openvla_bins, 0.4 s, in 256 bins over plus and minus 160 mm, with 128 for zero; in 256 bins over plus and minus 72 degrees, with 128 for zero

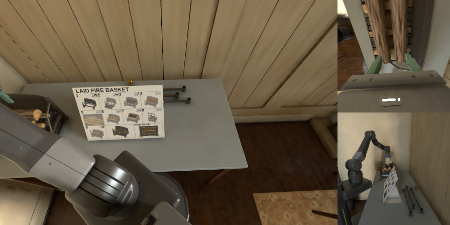R -717 -22 687, -2 56 83, -2 -83 56, 64. Base. Camera 810, 0 -55 -83

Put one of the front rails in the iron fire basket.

198 68 143 128 128 128 65 128 128 128
